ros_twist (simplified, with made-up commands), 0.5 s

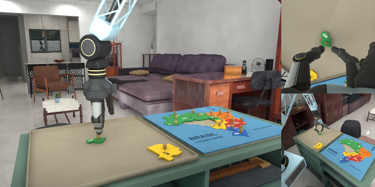R 763 149 65, 4 -3 -100, 76 -65 5, 21, tips 0 -23 176, 30 124 157, 0 21 178, -30 122 159. Base. Camera 102 550 326, 73 -66 -19, -67 -74 -1

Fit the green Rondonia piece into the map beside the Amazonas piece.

twist: {linear: {x: 0.001, y: 0.014, z: -0.007}, angular: {x: -0.01, y: -0.01, z: -0.13}}
gripper: {position: 0.021}
thumb: {thumb_x: 0.000, thumb_y: 0.000, thumb_z: 0.000}
index: {index_x: 0.000, index_y: 0.000, index_z: 0.000}
middle: {middle_x: 0.000, middle_y: 0.000, middle_z: 0.000}
ring: {ring_x: 0.000, ring_y: 0.000, ring_z: 0.000}
cmd_vel: {linear: {x: 0.000, y: 0.000}, angular: {z: 0.000}}
